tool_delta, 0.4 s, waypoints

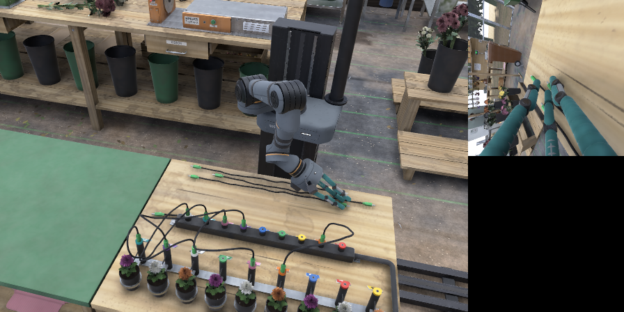R 403 1030 1025, 81 57 -16, -45 42 -79, 26. Base. Camera 1861, 1 63 78, 100 -2 0

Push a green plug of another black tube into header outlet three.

R497498500500499500500 B500500500
